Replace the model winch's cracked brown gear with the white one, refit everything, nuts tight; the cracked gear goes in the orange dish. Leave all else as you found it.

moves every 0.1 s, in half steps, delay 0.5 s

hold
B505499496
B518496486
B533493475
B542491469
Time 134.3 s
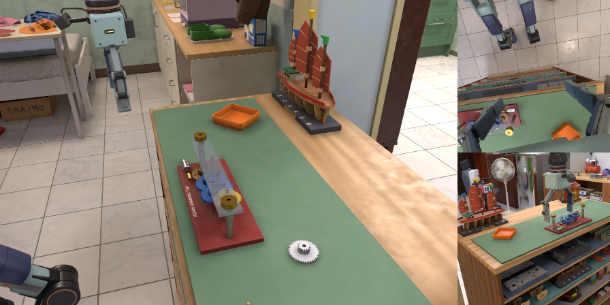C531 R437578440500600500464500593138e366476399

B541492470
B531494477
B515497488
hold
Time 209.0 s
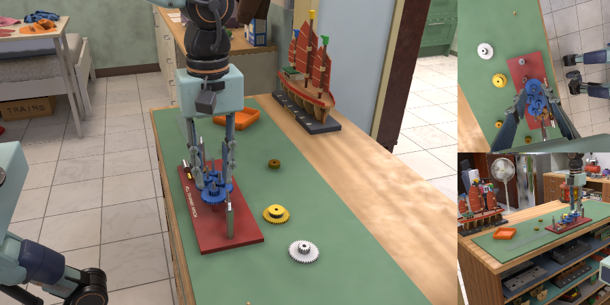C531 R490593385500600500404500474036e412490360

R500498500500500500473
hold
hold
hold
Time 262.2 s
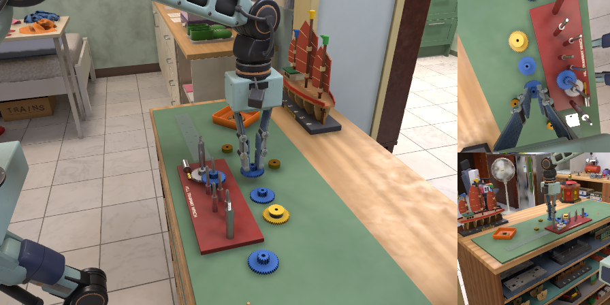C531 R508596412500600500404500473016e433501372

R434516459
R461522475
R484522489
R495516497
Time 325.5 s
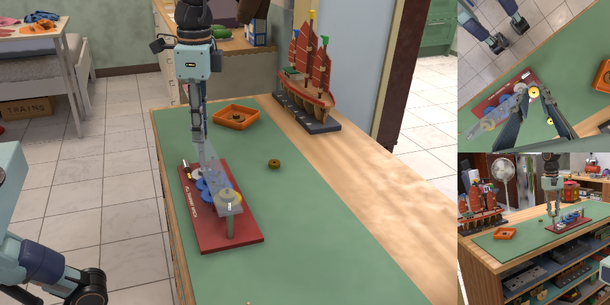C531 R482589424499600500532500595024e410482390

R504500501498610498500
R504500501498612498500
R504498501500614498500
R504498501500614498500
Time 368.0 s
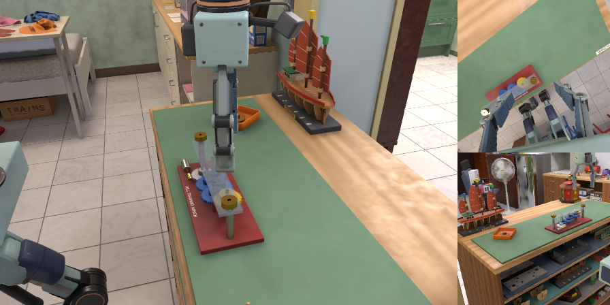C531 R497564367501600500494500400101e412484386

hold
hold
hold
hold
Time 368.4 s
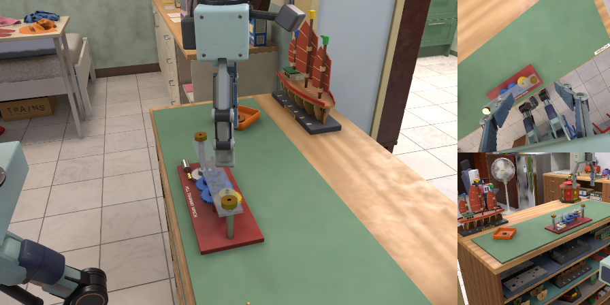C531 R497564367500600501494501400101e412484386

hold
hold
hold
hold
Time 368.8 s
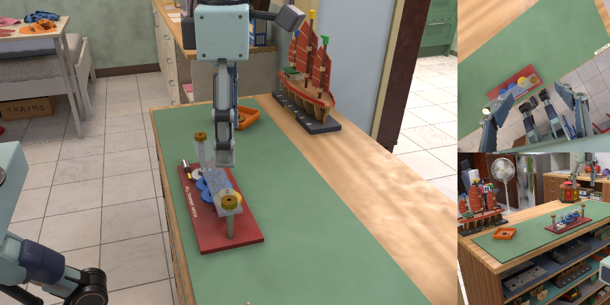C531 R497564367500600501494501400101e412484386

hold
hold
hold
hold
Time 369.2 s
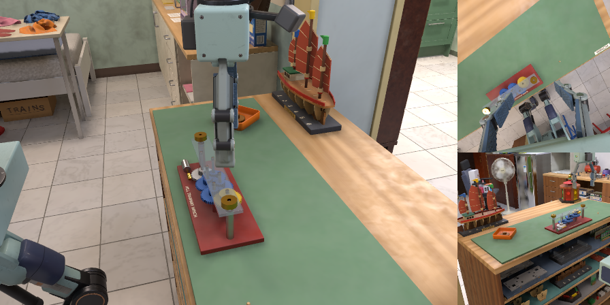C531 R497564367500600501494501400101e412484386

done
